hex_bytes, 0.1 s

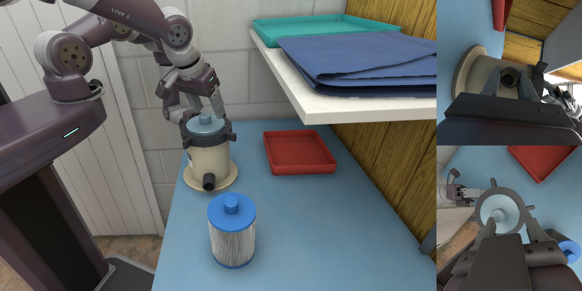R -41 268 583, 22 93 30, 81 -1 -58, 64. L -54 414 699, 68 7 -73, 10 -99 0, 38. Base. Camera 1333, -3 55 83, 100 6 0

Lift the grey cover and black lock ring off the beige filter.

8157B07FE800800800421800800800800800800B48800800800
